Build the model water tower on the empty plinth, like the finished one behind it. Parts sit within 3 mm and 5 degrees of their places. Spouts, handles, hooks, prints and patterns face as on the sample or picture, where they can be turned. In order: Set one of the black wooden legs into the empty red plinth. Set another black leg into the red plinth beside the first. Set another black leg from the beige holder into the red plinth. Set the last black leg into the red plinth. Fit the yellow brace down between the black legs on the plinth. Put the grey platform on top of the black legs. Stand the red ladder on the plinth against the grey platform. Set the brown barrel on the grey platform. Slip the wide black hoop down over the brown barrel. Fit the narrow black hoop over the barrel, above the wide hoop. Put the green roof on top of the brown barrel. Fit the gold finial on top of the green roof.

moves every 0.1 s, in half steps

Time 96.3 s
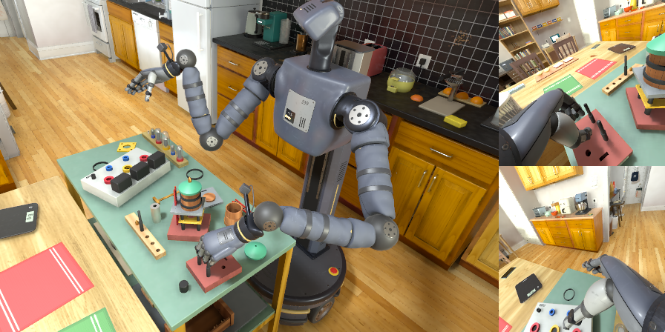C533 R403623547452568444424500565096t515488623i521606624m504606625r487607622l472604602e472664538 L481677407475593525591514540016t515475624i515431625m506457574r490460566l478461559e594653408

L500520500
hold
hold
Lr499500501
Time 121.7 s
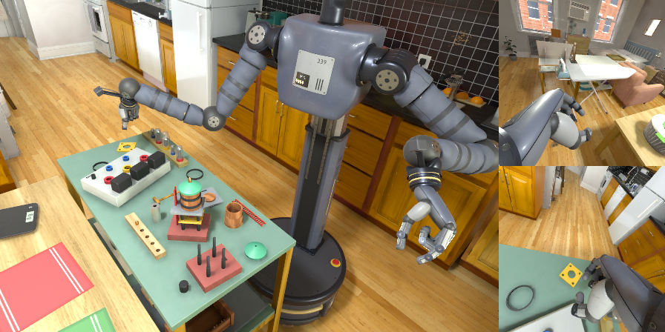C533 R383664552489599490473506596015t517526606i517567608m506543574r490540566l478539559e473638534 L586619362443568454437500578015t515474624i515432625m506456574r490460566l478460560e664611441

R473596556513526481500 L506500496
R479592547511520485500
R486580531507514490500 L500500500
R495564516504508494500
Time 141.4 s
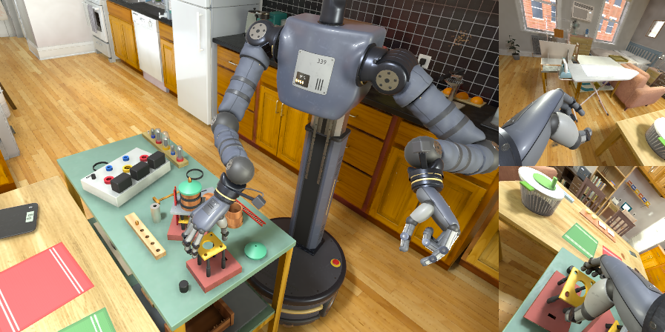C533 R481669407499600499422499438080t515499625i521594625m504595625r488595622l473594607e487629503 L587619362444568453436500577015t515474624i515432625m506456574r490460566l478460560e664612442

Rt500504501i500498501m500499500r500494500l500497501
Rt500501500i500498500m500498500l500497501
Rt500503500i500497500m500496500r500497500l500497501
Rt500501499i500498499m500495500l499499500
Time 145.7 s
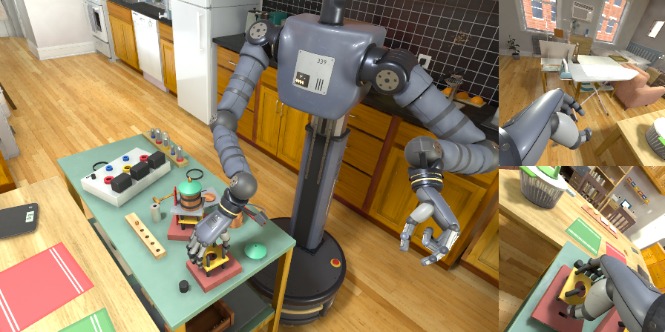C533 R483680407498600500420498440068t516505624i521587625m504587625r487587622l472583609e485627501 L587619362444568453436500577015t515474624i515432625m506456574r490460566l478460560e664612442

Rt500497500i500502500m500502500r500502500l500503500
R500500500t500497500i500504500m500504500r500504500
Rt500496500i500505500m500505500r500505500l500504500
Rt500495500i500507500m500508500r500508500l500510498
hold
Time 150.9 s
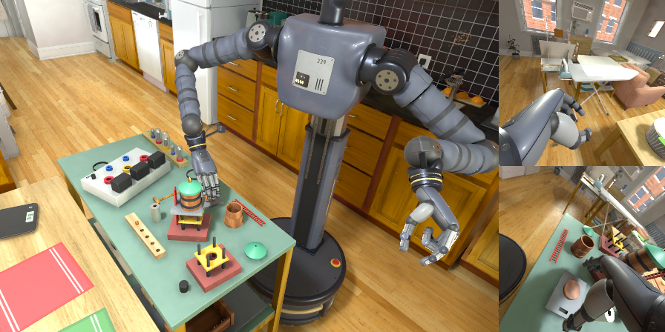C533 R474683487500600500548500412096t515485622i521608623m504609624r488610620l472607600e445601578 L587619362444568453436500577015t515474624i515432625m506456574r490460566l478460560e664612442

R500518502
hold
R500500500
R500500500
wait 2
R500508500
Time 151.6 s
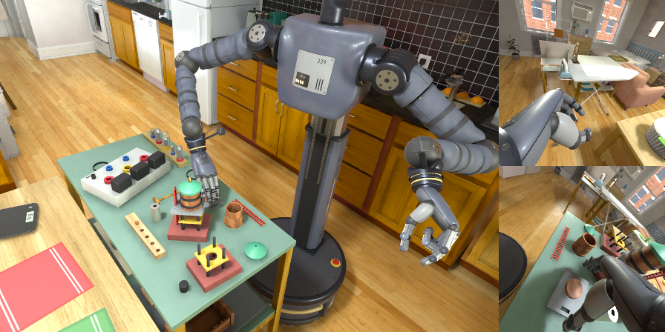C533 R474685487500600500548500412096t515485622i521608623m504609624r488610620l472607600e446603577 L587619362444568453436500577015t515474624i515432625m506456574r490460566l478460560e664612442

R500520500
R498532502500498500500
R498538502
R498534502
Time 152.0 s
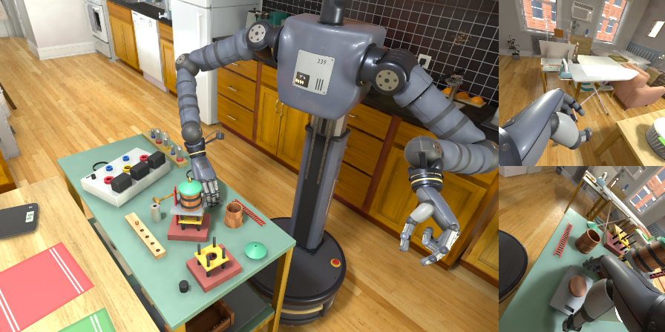C533 R473691488500600500548500412096t515485622i521608623m504609624r488610620l472607600e446605576 L587619362444568453436500577015t515474624i515432625m506456574r490460566l478460560e664612442

R500524500
hold
R500504500
hold
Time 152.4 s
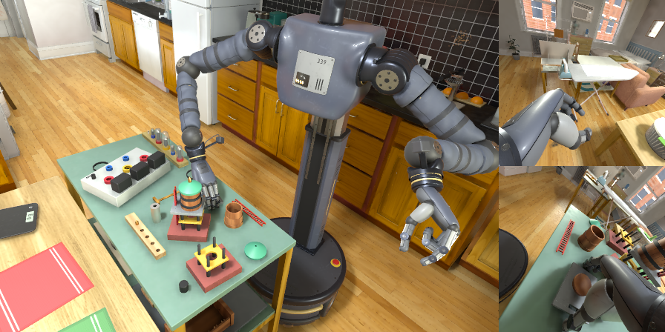C533 R473694488500600500548500412096t515485622i521608623m504609624r488610620l472607600e447607575 L587619362444568453436500577015t515474624i515432625m506456574r490460566l478460560e664612442

Rt500508503i500492503m500492501r500493502l500494504
Rt500502500i500499500m500499500l500495503
Rt500506502i500498501m500500501
Ri500497501m500494501r499494500l500499501
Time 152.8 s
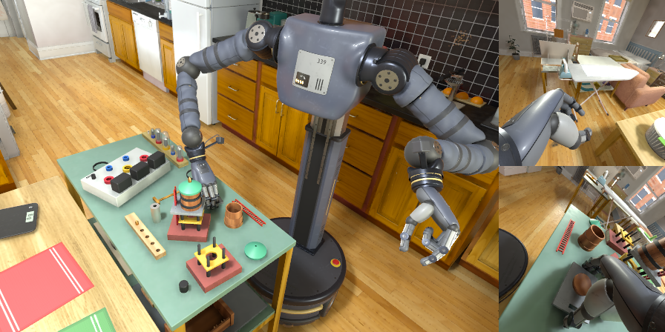C533 R473694488500600500548500412096t515489623i521606624m504606625r488603622l472602603e447607575 L587619362444568453436500577015t515474624i515432625m506456574r490460566l478460560e664612442

Rt500506502i500492502l500497502
Rt500505501i500495501m500495500r500496500
Rt500499500i500495500m500497500r500499500l501499501
Rt500505501i500494500m500496500r500498500l501494503
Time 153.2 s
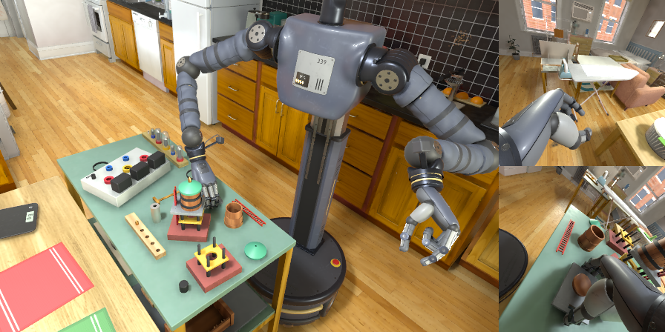C533 R473694488500600500548500413094t515491624i521600625m504601625r487599621l472600605e447607575 L587619362444568453436500577015t515474624i515432625m506456574r490460566l478460560e664612442

Rt500511503i500492501m500495500
Rt500515503i500493501r500497501
hold
R500500500t500515503i500492501m500495500l500499501
Ri500491501r500498500
Rr500499500
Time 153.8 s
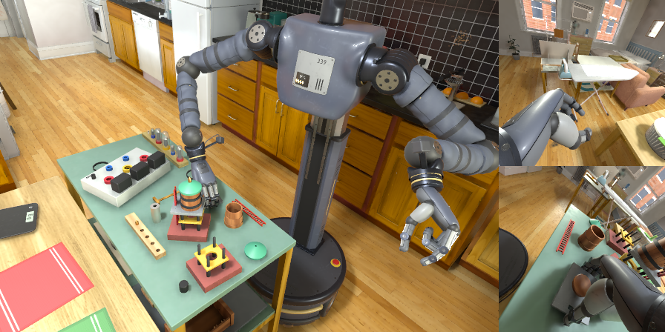C533 R473694488500600500548500413091t515492624i521598625m504598625r487598622l473592608e447607575 L587619362444568453436500577015t515474624i515432625m506456574r490460566l478460560e664612442

hold
R500496500
R500486500
R504470498500502500500
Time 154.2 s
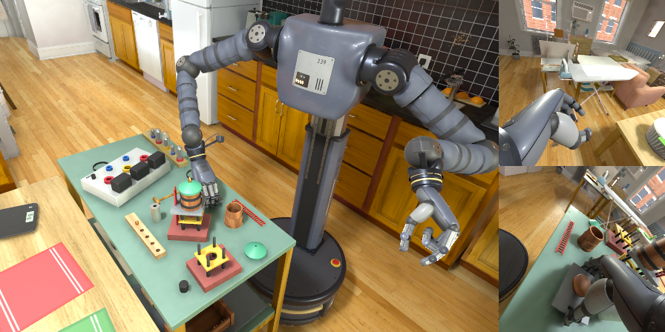C533 R473692488500600500548500412091t515492624i521598625m504598625r487598622l473592608e447606576 L586619362444568453436500577015t515474624i515432625m506456574r490460566l478460560e664612442

R510452495500506500500
R527436490500514500500
R545426483500524500500
R558418475500534500500
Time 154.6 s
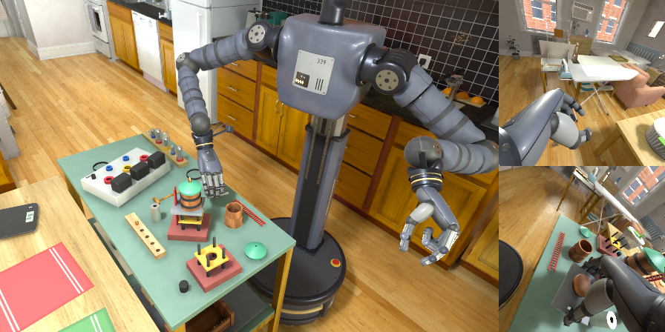C533 R480678485500600500537500407091t515492624i521598625m504598625r487598622l473592608e446604578 L587619362444568453436500577015t515474624i515432625m506456574r490460566l478460560e664612442

R564410470500540500500
R563408460500544500500
R559410447500546500500
R550418437500550498500
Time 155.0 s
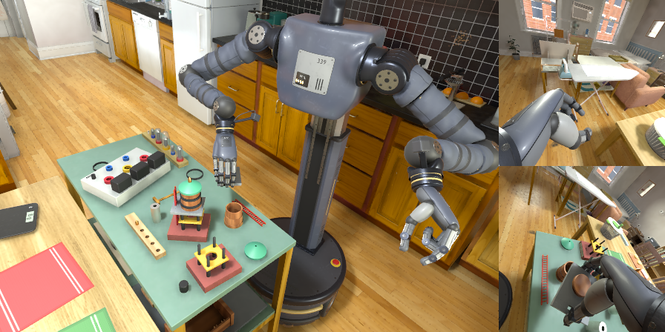C533 R494659476500600500505500400091t515492624i521598625m504598625r487598622l473592608e449613571 L587619362444568453436500577015t515474624i515432625m506456574r490460566l478460560e664612442

R537430424500552500500
R521444411500554500500e535562358
R508460400502554500500
R494474393502552500500
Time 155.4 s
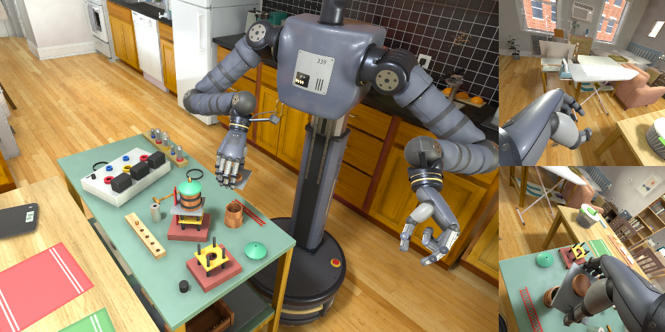C533 R497648456501600500466500406091t515492624i521598625m504598625r487598622l473592608e457627543 L587619362444568453436500577015t515474624i515432625m506456574r490460566l478460560e664612442

R483488389500550500500
R475498386500548502500
R469506386500546502500
R467512388500544500500e544482404
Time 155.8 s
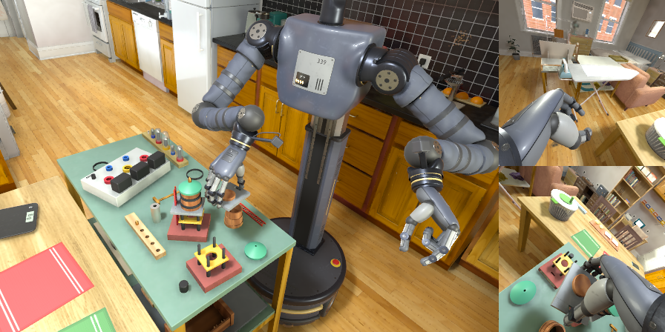C533 R493648432501600501435501424091t515492624i521598625m504598625r487598622l473592608e469628519 L587619362444568453436500577015t515474624i515432625m506456574r490460566l478460560e664612442

R465520390500540500500e541476412
R464528400500532502500e538476426
R465538416500524502500
R470548440498514502500
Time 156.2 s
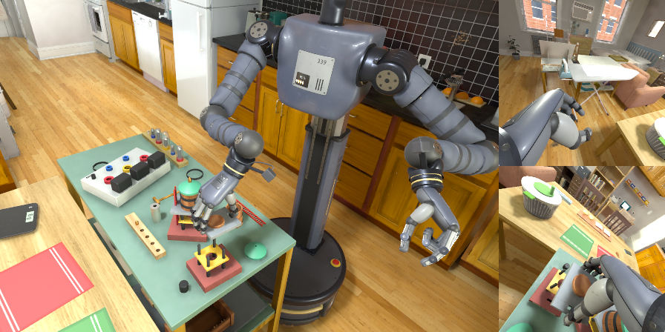C533 R486654412500600501420501440091t516492624i521598625m504598625r487598622l473592608e478623502 L587620362444568453436500577015t515474624i515432625m506456574r490460566l478460560e664612442

R476560463498506502500
R485560481498502500500
R492544494
R496526502500500500500
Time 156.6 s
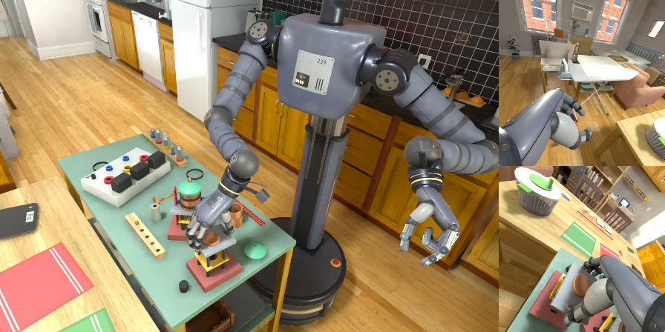C533 R484664408501600500419501441091t515492624i521598625m504598625r487598622l473592608e481624500 L587619362444568453436500577015t515474624i515432625m506456574r490460566l478460560e664612442

R500512502
R500504502
hold
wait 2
R500506500502500500500
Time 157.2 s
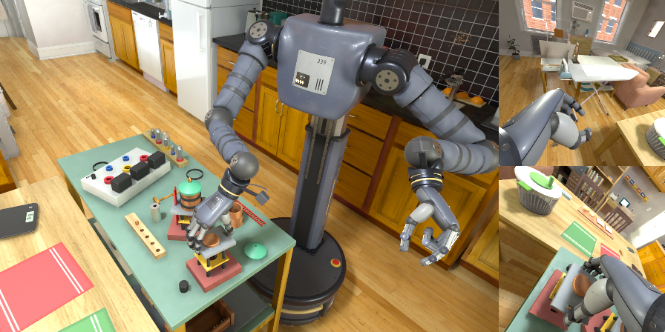C533 R484665408500600501419501441091t515492624i521598625m504598625r487598622l473592608e482625501 L587619362444568453436500577015t515474624i515432625m506456574r490460566l478460560e664612442

R502512500504498500500
R502514500
R502512500
R500512500
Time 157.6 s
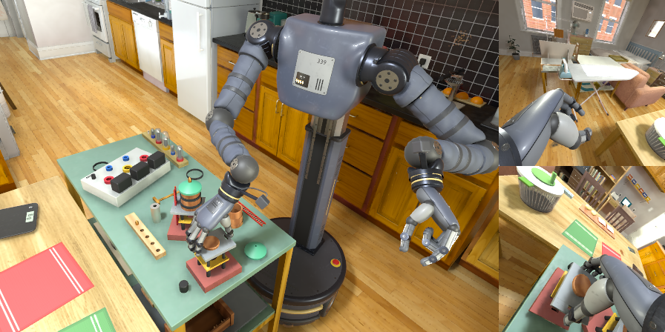C533 R484668408500600502420502441091t515492624i521598625m504598625r487598622l473592608e482625500 L587619362444568453436500577015t515474624i515432625m506456574r490460566l478460560e664612442

R500510500
R500508500t500513503i499491502r501499500
R500506500
hold
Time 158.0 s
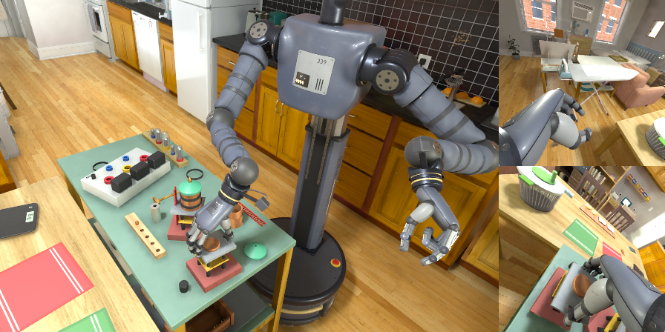C533 R484669408500600502419502441092t515491624i521597625m504598625r488598621l473592608e483625500 L587619362444568453436500577015t515474624i515432625m506456574r490460566l478460560e664612442

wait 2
Rt501521504i500488501m500494501r500498500
Rt501516504i500491501m500496501
R500500500t500505501i500497500m500499500r500499500
Rt500499499i500501500m500501499r500501500l500501500
Rt500498499i500502500m500502499r500503500l500502499
Rt500497499i500502501m500504500r500504500l500503499
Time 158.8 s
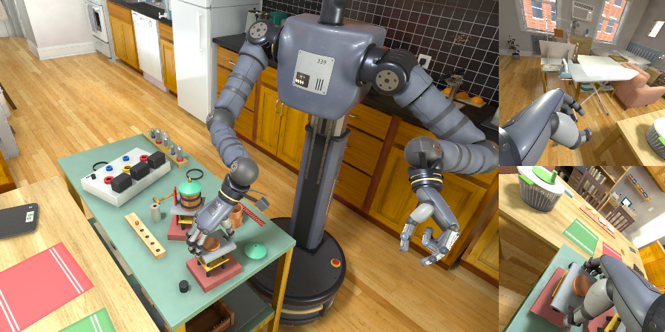C533 R484669408500600502419502441095t515489623i521599625m504599625r488599621l472594608e483625500 L587619362444568453436500577015t515474624i515432625m506456574r490460566l478460560e664612442

Rt500496499i500504500m500505500r500505500l500504498
Rt500494497i500508497m500509499r500509499l499512494
Rt500498499l500512494
Ri500505498
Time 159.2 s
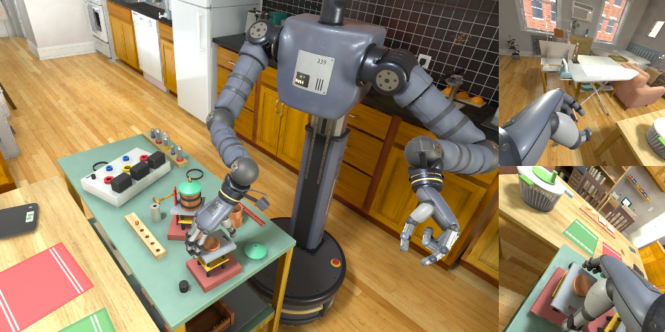C533 R484669408500600502419502441096t516484621i521606623m504608624r488608621l473601604e483625500 L587619362444568453436500577015t515474624i515432625m506456574r490460566l478460560e664612442

Rl500504498
R500500502l499502498
hold
hold
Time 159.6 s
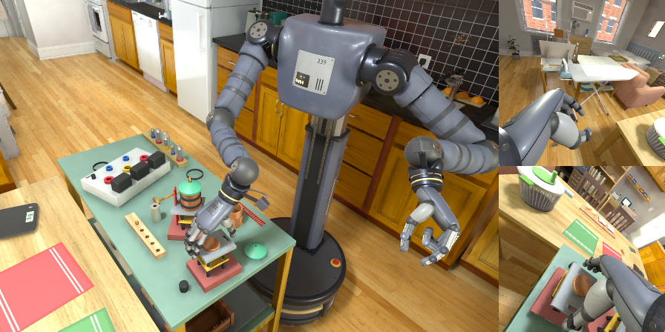C533 R484669408500600502419502441096t515485622i521609623m504609624r488609620l472604602e483625500 L587619362444568453436500577015t515474624i515432625m506456574r490460566l478460560e664612442

Rl500502499
hold
R500498500
R500492500l499502499
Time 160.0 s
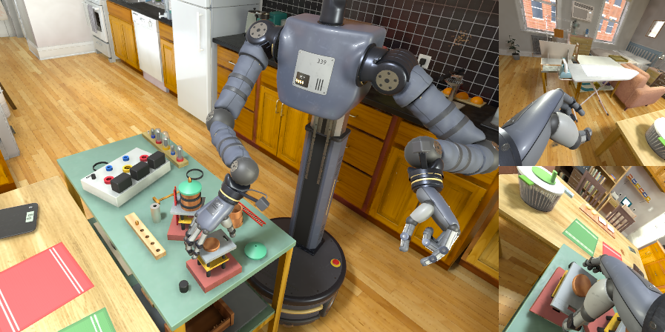C533 R484669408500600502419502441096t515485622i521609623m504609624r488609620l472606601e483625500 L587619362444568453436500577015t515474624i515432625m506456574r490460566l478460560e664612442

R500482500
R500466500
R498454498e487482491
R500444498
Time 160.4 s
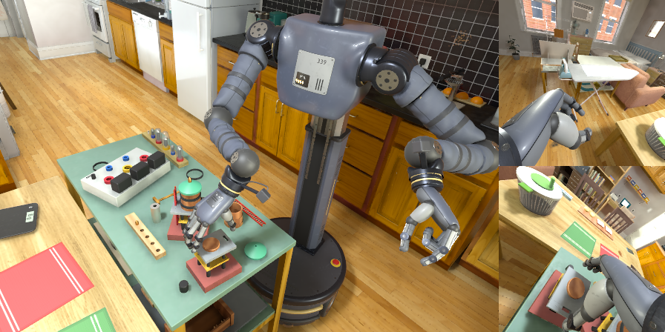C533 R484661408500600502419501441096t515485622i521609623m504609624r488609620l471607600e481623499 L587619362444568453436500577015t515474624i515432625m506456574r490460566l478460560e664612442

R500444500
R500456500
R500474500
R500488500
